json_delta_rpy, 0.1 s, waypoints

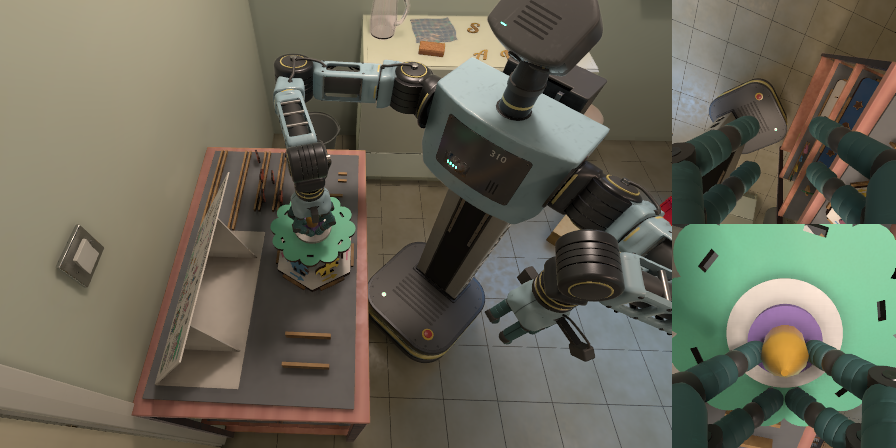R 431 -192 190, 0 0 -100, -86 51 0, 23, tips 18 -19 131, 19 21 131, -19 8 128, -19 -8 127. L 360 250 307, 0 0 -100, 91 -41 0, 33, tips 19 25 131, 19 -25 131, -19 -25 131, -19 25 131. Base. Camera 717 186 936, -37 -39 -84, -72 69 0

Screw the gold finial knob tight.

{"right": {"position": {"x": 8.3, "y": -11.5, "z": -0.4}, "rotation": {"roll": 0.0, "pitch": -0.1, "yaw": -45.5}, "grip": 0.07, "thumb": {"thumb_x": 0.0, "thumb_y": 5.5, "thumb_z": -2.0}, "index": {"index_x": 0.0, "index_y": -7.4, "index_z": -2.5}, "middle": {"middle_x": 0.0, "middle_y": 4.7, "middle_z": 1.3}, "ring": {"ring_x": 0.0, "ring_y": -4.0, "ring_z": 1.0}}, "left": {"position": {"x": -0.2, "y": -0.1, "z": 0.0}, "grip": 0.29, "thumb": {"thumb_x": 0.0, "thumb_y": -0.3, "thumb_z": 0.1}, "index": {"index_x": 0.0, "index_y": -0.3, "index_z": 0.1}, "middle": {"middle_x": 0.0, "middle_y": -0.1, "middle_z": 0.0}, "ring": {"ring_x": 0.0, "ring_y": 0.1, "ring_z": 0.5}}, "base": {"forward": 0.2, "left": -0.2, "turn_left": 0.0}}
